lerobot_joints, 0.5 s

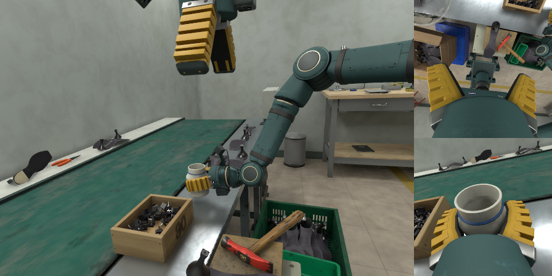R joints 31 74 13 88 -20 -59 154, 724 -292 75, 98 -7 -19, -7 -100 0, 67. L joints -21 27 -1 96 -20 66 30, 532 69 402, 0 0 -100, 0 -100 0, 87. Torso joints 117. Camera 434 378 400, 33 -91 -25, -95 -32 -6
{"right_j1.pos": 31.1, "right_j2.pos": 73.6, "right_j3.pos": 12.9, "right_j4.pos": 87.6, "right_j5.pos": -20.1, "right_j6.pos": -59.0, "right_j7.pos": 154.3, "right_grip.pos": 77, "left_j1.pos": -21.2, "left_j2.pos": 27.3, "left_j3.pos": -1.4, "left_j4.pos": 95.7, "left_j5.pos": -20.0, "left_j6.pos": 65.5, "left_j7.pos": 29.7, "left_grip.pos": 100, "t1.pos": 116.8}

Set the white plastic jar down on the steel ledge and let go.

{"right_j1.pos": 31.6, "right_j2.pos": 77.7, "right_j3.pos": 12.4, "right_j4.pos": 83.6, "right_j5.pos": -21.8, "right_j6.pos": -59.3, "right_j7.pos": 155.1, "right_grip.pos": 62, "left_j1.pos": -21.2, "left_j2.pos": 27.4, "left_j3.pos": -1.4, "left_j4.pos": 95.7, "left_j5.pos": -20.1, "left_j6.pos": 65.4, "left_j7.pos": 29.7, "left_grip.pos": 100, "t1.pos": 118.1}
